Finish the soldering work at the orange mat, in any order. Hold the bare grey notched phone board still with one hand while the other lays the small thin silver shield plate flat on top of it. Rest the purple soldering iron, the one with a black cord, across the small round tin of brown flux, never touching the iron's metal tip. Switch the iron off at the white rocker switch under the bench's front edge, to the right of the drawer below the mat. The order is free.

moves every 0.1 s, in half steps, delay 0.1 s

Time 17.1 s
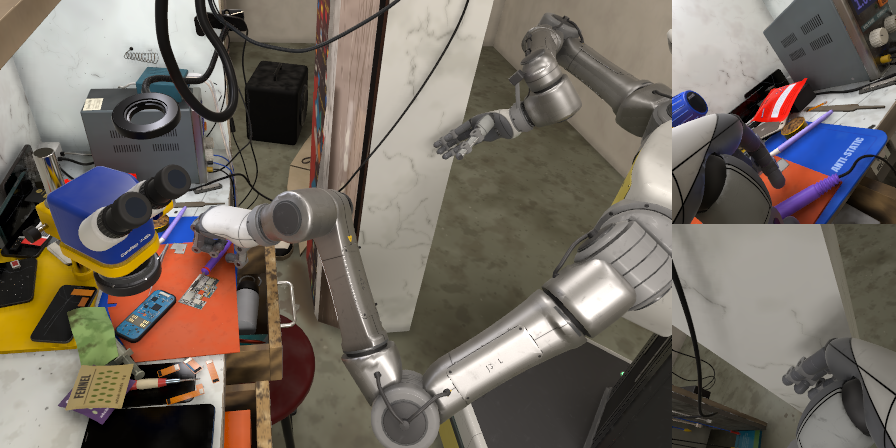C540 R572643487423553466490543590104t509490633i525612635m507613635r489613631e641604559 L459658409472595515591531471016t516472622i518426624m507453580r489456571e540678350

L502504501
Lt501496500i501505500
L502504501t500496500i500505500
Lt501496501i500505500
Li500505500
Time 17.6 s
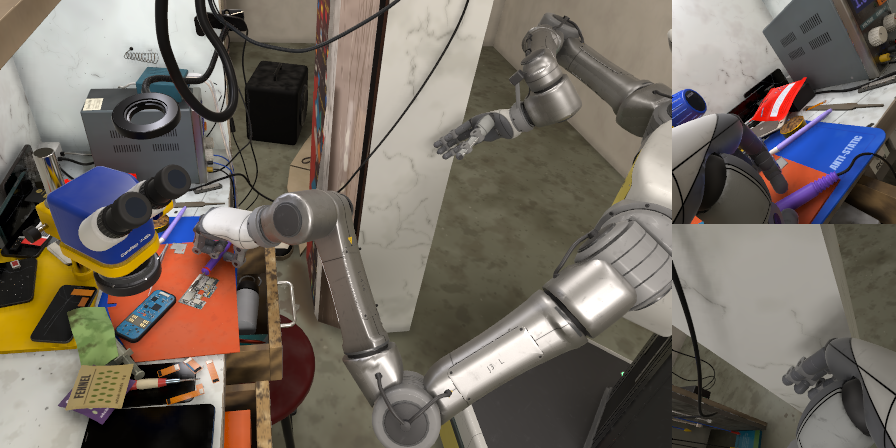C540 R572643487423553466490543590104t509490633i525612635m507613635r489613631e641604559 L459658409472595515591531471005t517465622i518434624m507453580r489456571e541679349

Lt501497501i501505500
Lt501496501i501505500
Lt500499501i500503500
Lt500498499i500504498
Lt500494497i501507495m500500497r500500497
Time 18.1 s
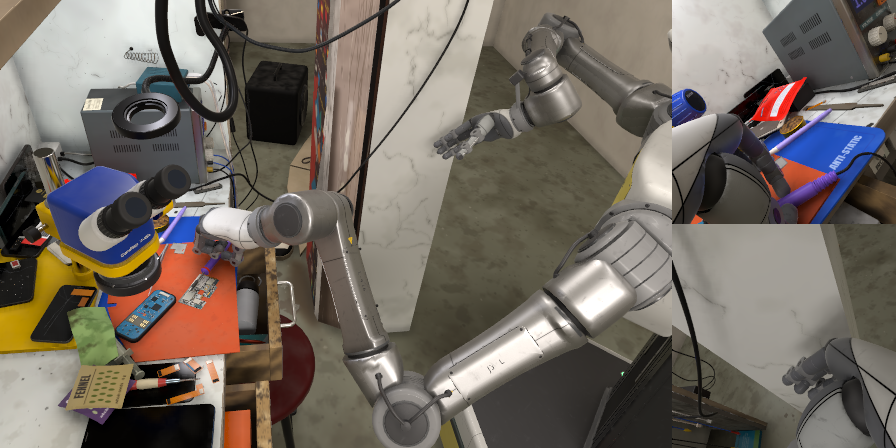C540 R572643487423553466490543590104t509490633i525612635m507613635r489613631e641604559 L459658409472595515591531471000t518462622i519438625m507453580r489456571e541679349

Lt501491496i502510494
Lt501491497m500500496r500500497
Lt501491497i502508497m500500497r500500497
Lt501491497m500500497r500500497
Lt501491497i501508497m500500497r500500497
